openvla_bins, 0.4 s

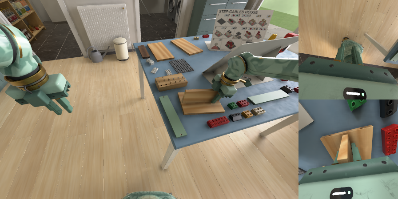R 336 -3 595, -9 63 77, 6 77 -63, 22. L -280 33 367, 0 64 77, 97 -20 16, 22. Base. Head 0 50. Camera 484, 0 -64 -77

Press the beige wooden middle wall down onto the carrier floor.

105 117 115 131 138 121 50 128 128 128 128 128 128 51 128 128 128 128 128
